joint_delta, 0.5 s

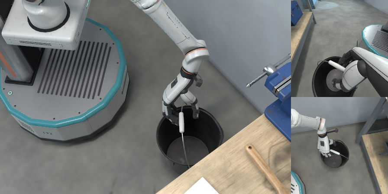R joints 11 63 82 158 -61 28, 639 -257 388, 40 -34 -85, -91 -30 -30, 54, tips 21 29 177, 30 105 178, 6 104 178, -18 104 173, -40 107 155. Torso joints 235. Camera 702 -954 1862, -14 46 -88, 98 16 -8

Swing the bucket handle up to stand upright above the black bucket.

R494505490494496508474t500514500i500484500m500487499r500483500l501483500
